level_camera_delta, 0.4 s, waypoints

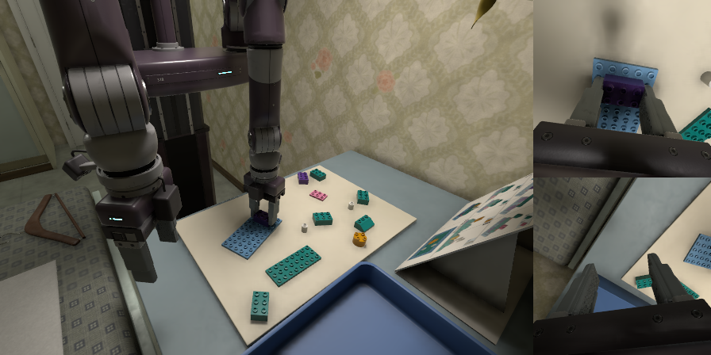R -158 298 264, 0 100 0, 10 0 99, 64. L -1 451 533, 0 100 -1, 84 0 -54, 46. Base. Camera 1269, 1 53 85, 100 -1 0

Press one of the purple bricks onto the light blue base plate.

R500500501500500500500 L500501500500500500518 B500500500
